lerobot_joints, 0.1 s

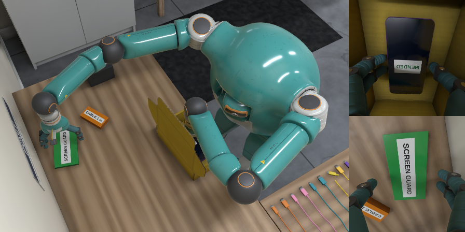R joints 102 55 -59 50 -98 96 -131, 664 -326 57, -1 -1 -100, 85 -52 0, 106, tips 0 -62 145, 12 61 147, -12 61 146. L joints 113 34 -80 124 -93 85 107, 317 -21 21, 1 0 -100, 99 -12 1, 75, tips 0 48 146, 12 -44 147, -12 -44 147. Torso joints 382. Base. Camera 809 391 1199, -38 -39 -84, -74 67 2
{"right_j1.pos": 101.6, "right_j2.pos": 54.9, "right_j3.pos": -59.2, "right_j4.pos": 50.3, "right_j5.pos": -98.0, "right_j6.pos": 95.7, "right_j7.pos": -131.2, "right_grip.pos": 84, "right_thumb_x.pos": 0.0, "right_thumb_y.pos": -62.2, "right_thumb_z.pos": 145.3, "right_index_x.pos": 11.5, "right_index_y.pos": 61.4, "right_index_z.pos": 146.5, "right_middle_x.pos": -11.5, "right_middle_y.pos": 61.3, "right_middle_z.pos": 146.4, "left_j1.pos": 112.9, "left_j2.pos": 34.3, "left_j3.pos": -79.6, "left_j4.pos": 124.0, "left_j5.pos": -93.4, "left_j6.pos": 85.4, "left_j7.pos": 107.4, "left_grip.pos": 60, "left_thumb_x.pos": 0.0, "left_thumb_y.pos": 48.2, "left_thumb_z.pos": 145.6, "left_index_x.pos": 11.5, "left_index_y.pos": -44.0, "left_index_z.pos": 146.5, "left_middle_x.pos": -11.5, "left_middle_y.pos": -44.0, "left_middle_z.pos": 146.5, "t1.pos": 382.1, "forward.pos": 0.0, "left.pos": 0.0, "turn_left.pos": 0.0}

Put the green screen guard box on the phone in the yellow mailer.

{"right_j1.pos": 101.6, "right_j2.pos": 54.9, "right_j3.pos": -59.2, "right_j4.pos": 50.3, "right_j5.pos": -98.0, "right_j6.pos": 95.7, "right_j7.pos": -131.2, "right_grip.pos": 85, "right_thumb_x.pos": 0.0, "right_thumb_y.pos": -62.2, "right_thumb_z.pos": 145.9, "right_index_x.pos": 11.5, "right_index_y.pos": 61.1, "right_index_z.pos": 147.2, "right_middle_x.pos": -11.5, "right_middle_y.pos": 61.3, "right_middle_z.pos": 147.0, "left_j1.pos": 112.9, "left_j2.pos": 34.3, "left_j3.pos": -79.6, "left_j4.pos": 124.0, "left_j5.pos": -93.4, "left_j6.pos": 85.4, "left_j7.pos": 107.4, "left_grip.pos": 62, "left_thumb_x.pos": 0.0, "left_thumb_y.pos": 48.5, "left_thumb_z.pos": 145.6, "left_index_x.pos": 11.5, "left_index_y.pos": -46.5, "left_index_z.pos": 146.5, "left_middle_x.pos": -11.5, "left_middle_y.pos": -47.6, "left_middle_z.pos": 146.5, "t1.pos": 382.1, "forward.pos": 0.0, "left.pos": 0.0, "turn_left.pos": 0.0}
